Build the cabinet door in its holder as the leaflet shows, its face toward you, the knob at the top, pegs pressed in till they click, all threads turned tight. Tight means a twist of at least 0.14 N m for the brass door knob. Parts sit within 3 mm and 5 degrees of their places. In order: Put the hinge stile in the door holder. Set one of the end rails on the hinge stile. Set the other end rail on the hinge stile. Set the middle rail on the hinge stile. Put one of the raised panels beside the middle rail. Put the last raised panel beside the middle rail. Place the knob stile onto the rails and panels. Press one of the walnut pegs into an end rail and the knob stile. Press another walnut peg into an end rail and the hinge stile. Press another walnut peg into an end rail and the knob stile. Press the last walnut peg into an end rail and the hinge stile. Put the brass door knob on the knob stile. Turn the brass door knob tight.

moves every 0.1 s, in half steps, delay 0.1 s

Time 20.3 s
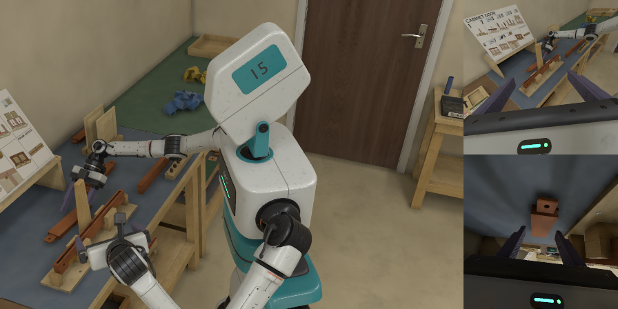C534 R358792574467562429590500457072e454738609 L423712471460543581590500544128e494743407

R487522474
R490516481
R493510489
hold
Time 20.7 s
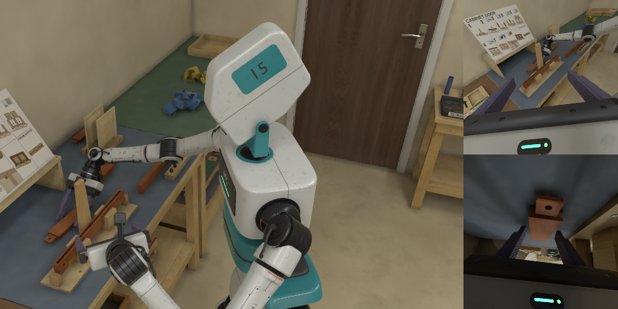C534 R355796569467562429590500457072e450738604 L423712471460543581590500544128e494743407

R500502500
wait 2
R500500500500500502460
R500500500500500502460
R500500500500500500460
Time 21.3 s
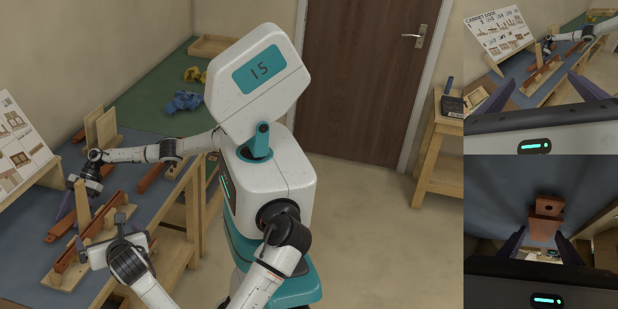C534 R355796568466562429590500457072e450738603 L423712471460543581590500544128e494743407

hold
R500500500500500500460
R500500500500500500490
R500500500500500500490
R500500500500500500490
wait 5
R500484500
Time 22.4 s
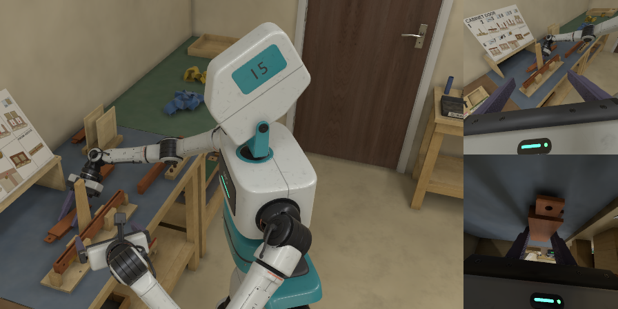C534 R355796568466562429590500457050e450738603 L423712471460543581590500544128e494743407

R498464500503498504500
R494444499510496515500
R490430497515494524500
R485414492521492531500e520498535
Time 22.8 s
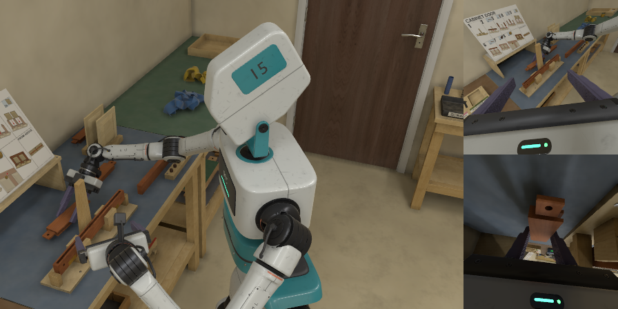C534 R354789568464563431591507458050e453739608 L423712471460543581590500544128e494743407

R479402487524490533500e509488525
R478396481528490532500e498478518
R477396477530488532500
R479398473532486532500
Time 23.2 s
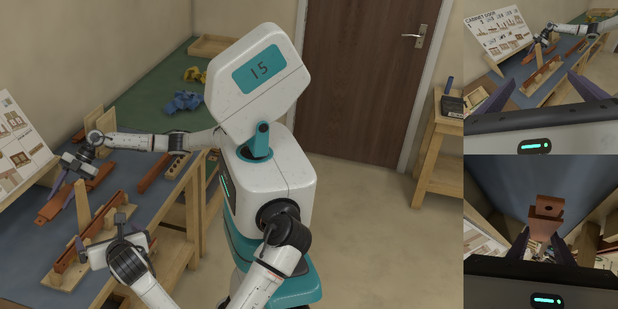C534 R350769566453565441588535469050e456736614 L423712471460543581590500544128e494743407

R483400470536486533500
R488404462541486529500
R493408459543486527500
R499418454545484526500
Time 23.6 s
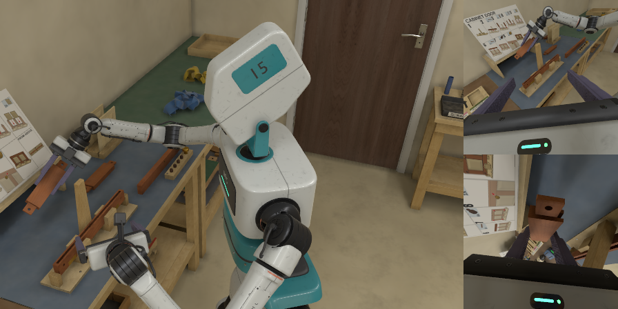C534 R347747559443568454579561492050e451728614 L423712471460543581590500544128e494743407

R506428450546482522500
R515440445548482518500
R523452444548482516500
R529466441549480512500
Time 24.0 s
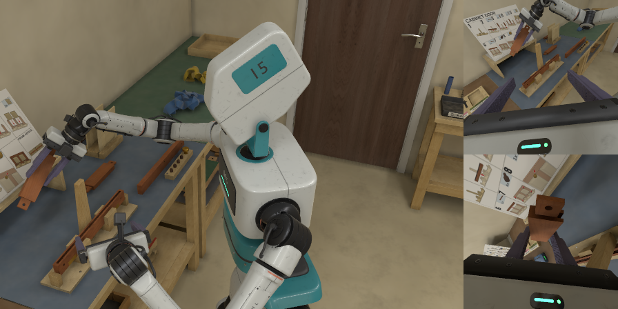C534 R348731548436571472566570526050e444719608 L423712471460543581590500544128e494743407

R535480440551480508500
R544496439552480504500
R550508437550478500500
R556524438549478498500
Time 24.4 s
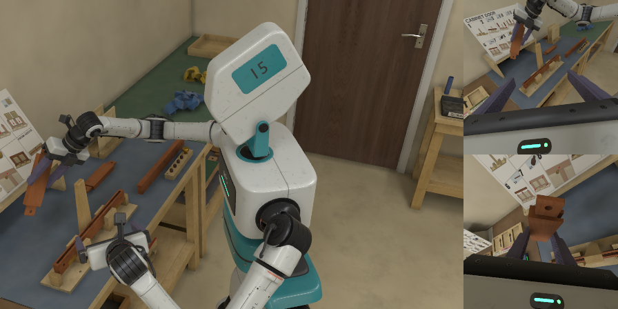C534 R356726535433574490555557561050e437712597 L423712471460543581590500544128e494743407

R558538438549478494500e483472444
R557554444547478492500e484460446
R552562454544478489500e490468452
R542562467534480488500e493476459
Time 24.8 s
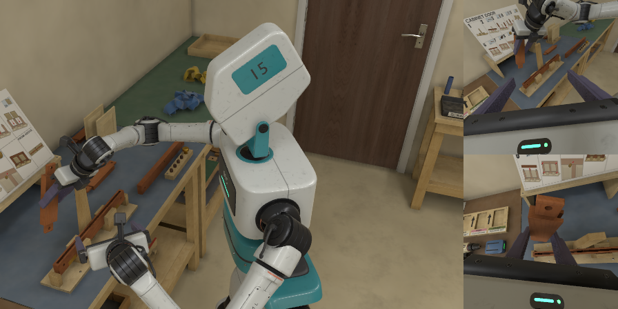C534 R368734522436576508544527586050e433706584 L423712471460543581590500544128e494743407

R529558479528484487500e496484467
R515546490519490490500e499502476
R506534497513492493500e498508480
R502518500
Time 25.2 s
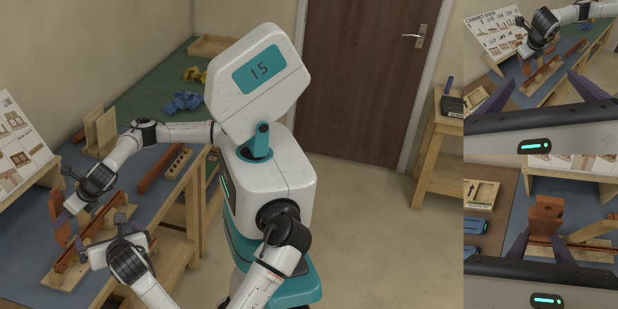C534 R375747516441578519534503594050e432703576 L423712471460543581590500544128e494743407

R500504500502498498500
hold
hold
R500500500
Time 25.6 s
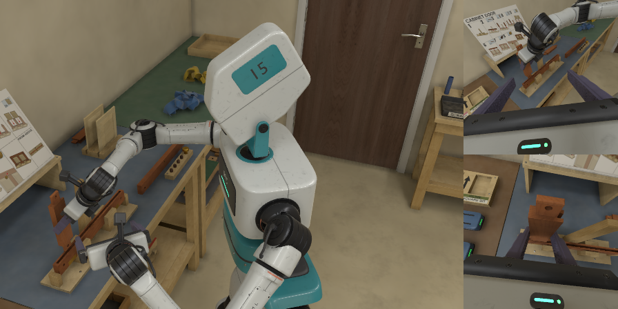C534 R375749516442579520532500595050e432703576 L423712471460543581590500544128e494743407

R500504502
R500508502500502502500
R500510500
R500510498
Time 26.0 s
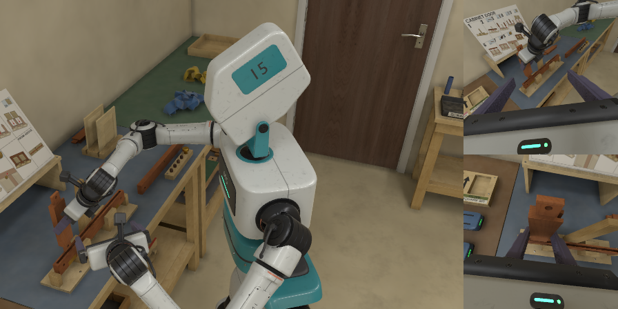C534 R375750517442579520533500595050e432704576 L423712471460543581590500544128e494743407

R500510500
R500510500
R500508498
R498506496
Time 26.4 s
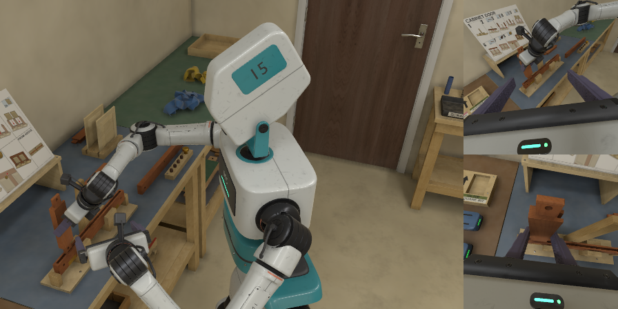C534 R375752516442579520533500594050e432705576 L423712471460543581590500544128e494743407

R497502494
R497500492
R497498490
R497498488
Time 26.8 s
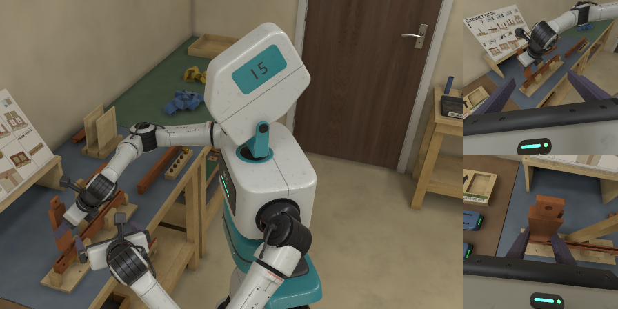C534 R375753515442579520533500594050e432705574 L423712471460543581590500544128e494743407

R497500490
R497500492
R497498490
R497498490
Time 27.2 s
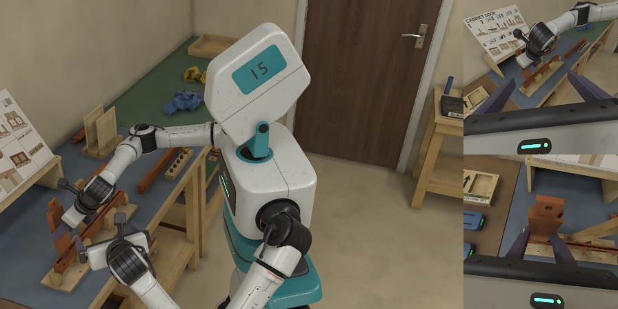C534 R374753513442579520533500594050e432705571 L423712471460543581590500544128e494743407

R495500489
R495500489
R497498490
R497498490
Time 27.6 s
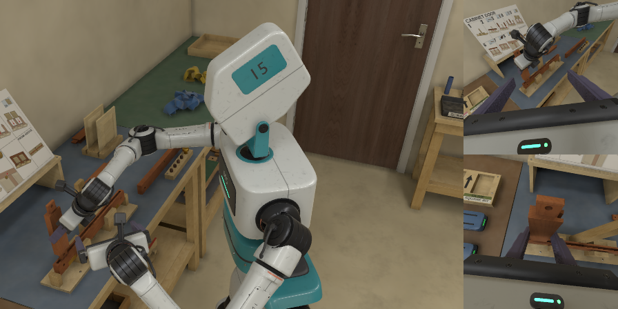C534 R373753511442579520533500594050e432705569 L423712471460543581590500544128e494743407

R497500490
R497500490
R497500490
R497500492
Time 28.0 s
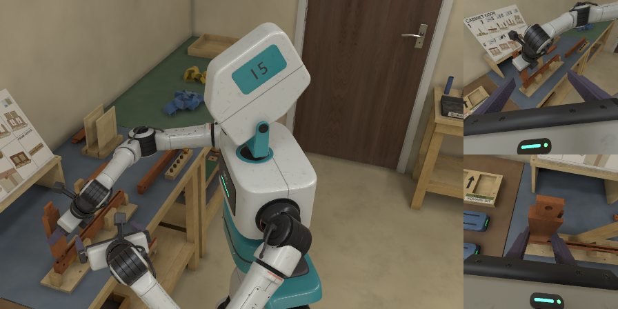C534 R372753508442579520533500594050e432705567 L423712471460543581590500544128e494743407

R497502494
R498504496
R500508498
R500510500
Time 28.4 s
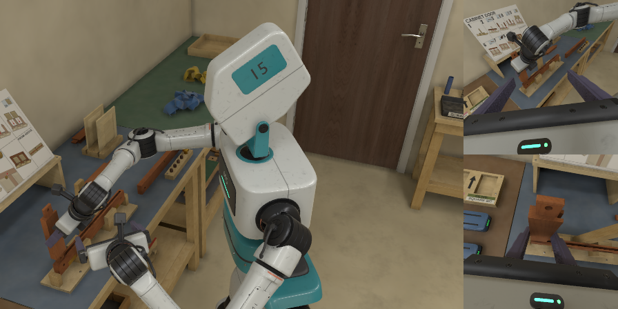C534 R372754507442579520533500594050e433705565 L423712471460543581590500544128e494743407

R500510500
R500510500
R500510500
R500510500
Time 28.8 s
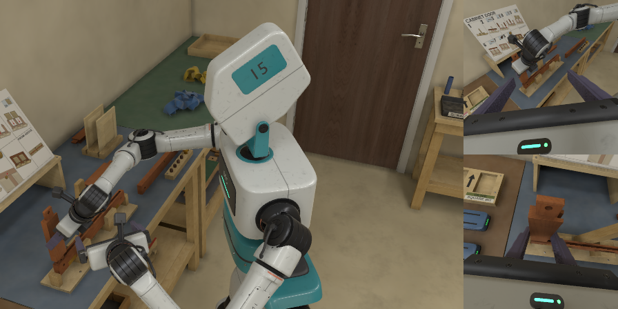C534 R372756507442579520533500594050e433706565 L423712471460543581590500544128e494743407

R500510500
R500510500
R500510500
R500510500
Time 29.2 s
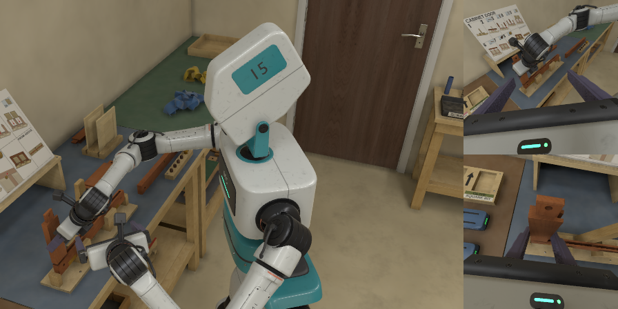C534 R372759507442579520533500594050e433708565 L423712471460543581590500544128e494743407

hold
hold
hold
R500500500500500500522
hold
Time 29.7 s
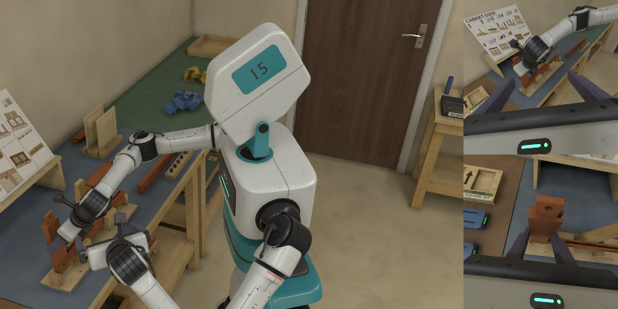C534 R372760507442579520533500594050e433708565 L423712471460543581590500544128e494743407

hold
hold
hold
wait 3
R510486497
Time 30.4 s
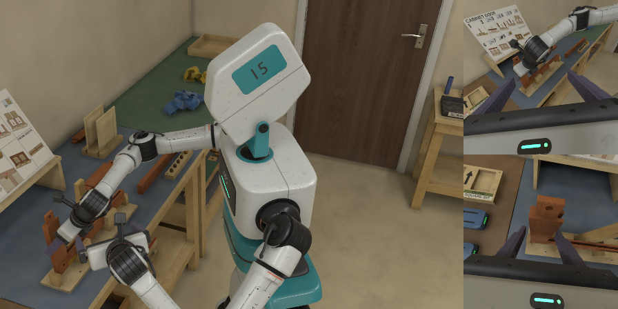C534 R372760507442579520533500594072e433708565 L423712471460543581590500544128e494743407

R521472494
R531458490
R540446489500498500500
R544430499500492502500e495448522
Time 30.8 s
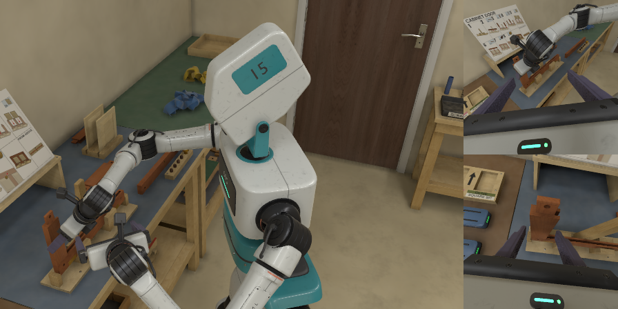C534 R377753505441578520532500595072e433704565 L423712471460543581590500544128e494743407

R546424518502484502500e497436546
R541426543502480502500e501436577
R532434566502478502500e508446600
R525442581502478502500
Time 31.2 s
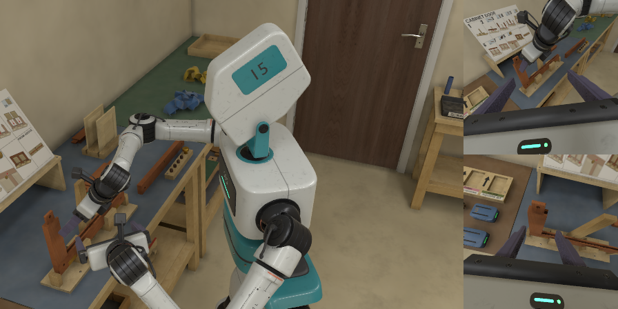C534 R386738509437577514522501598072e432694575 L423712471460543581590500544128e494743407

R518448587502478502500
R513452590502478502500
R511454594500478502500
R511454594500478504500
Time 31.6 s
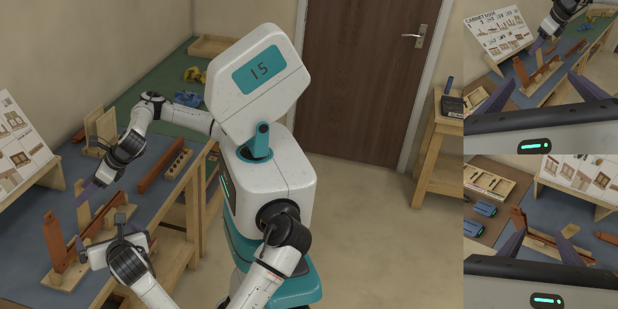C534 R390725530434575501502500600072e441688607 L423712471460543581590500544128e494743407

R513454592502480504500
R514456588502480502500
R512458582500482502500
R512462570500486502500
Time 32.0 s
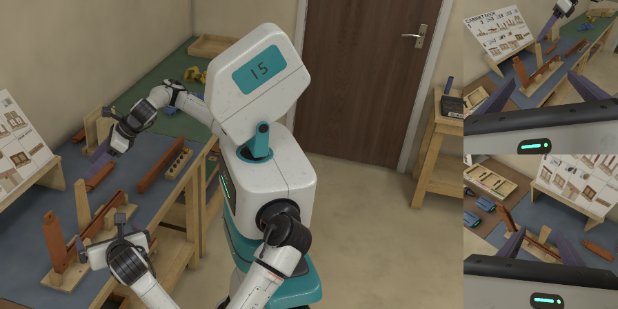C534 R393716548432573492488500599072e452689624 L423712471460543581590500544128e494743407

R512466554500490502500
R510474537500494500500
R507482527500496500500
R502490514
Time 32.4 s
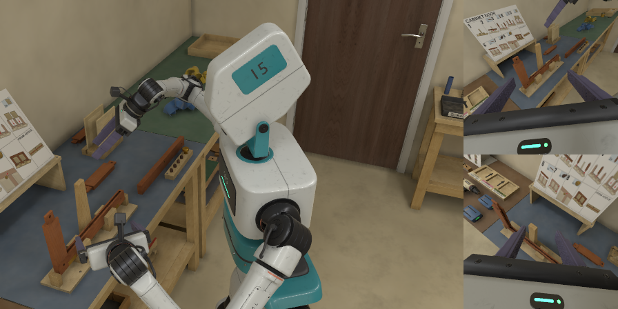C534 R396708561432572485479500598072e466691636 L423712471460543581590500544128e494743407

hold
hold
hold
hold
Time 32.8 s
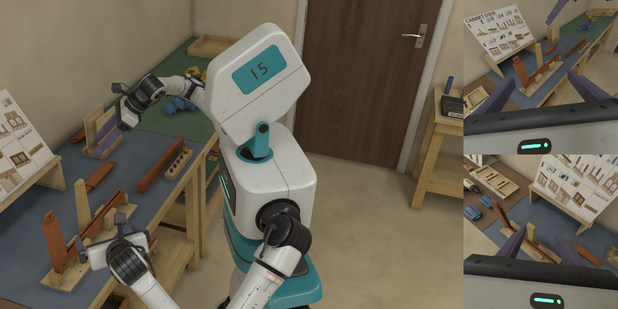C534 R396707562432572484478500598072e466691636 L423712471460543581590500544128e494743407

B500500498
B500500493
B500500488
B500500483
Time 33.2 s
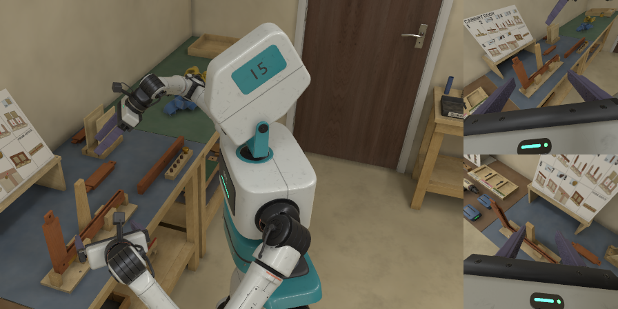C534 R397707565432572486480500598072e468691637 L422712473462543582590500543128e492743408

B500500479
R502500502 L500500502 B500500474
B500500469
B500500465
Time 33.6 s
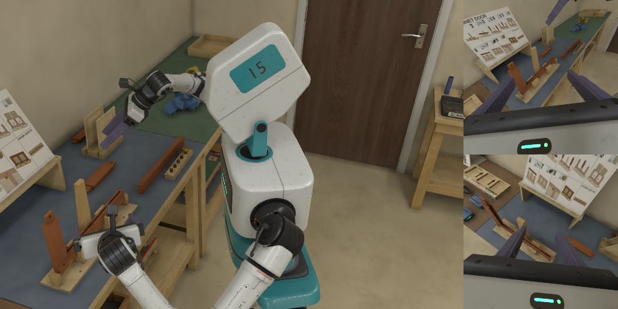C534 R401707574431572491487500599072e475691641 L420712481467543584593500537128e486743411

B500500461
B500500456
R500500502 B500500452
B500500449
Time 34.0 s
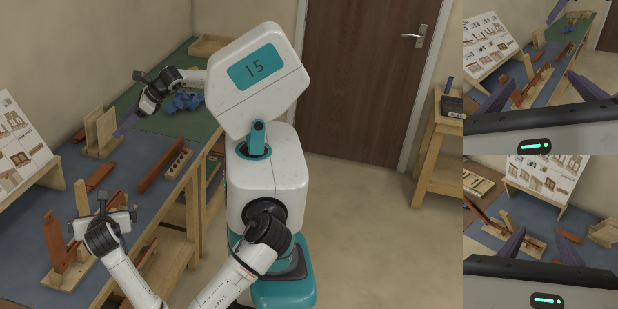C534 R409707591430572499499500600072e491691647 L416712496478543587597500524128e474743417

B500500445
B500500441
L500500502 B500500437
L500500502498500500500 B500500434
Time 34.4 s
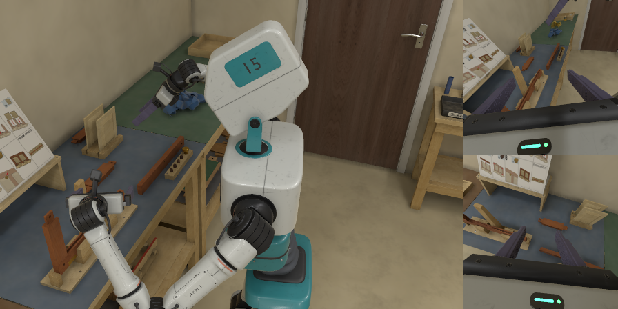C534 R426707615431572513519500598072e521691654 L414712520496543590600500504128e454743433

B500500431
L500500500500500500500 B500500429
R502500500 B500500426
B500500424
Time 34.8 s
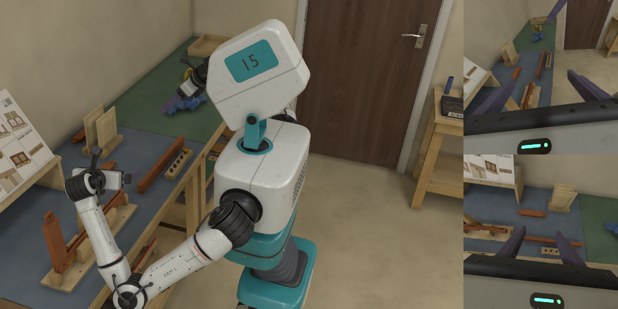C534 R447707633435572526538500593072e543691655 L417712543513544589599500485128e441743448

B500500422
B500500420
B500500418
B500500417
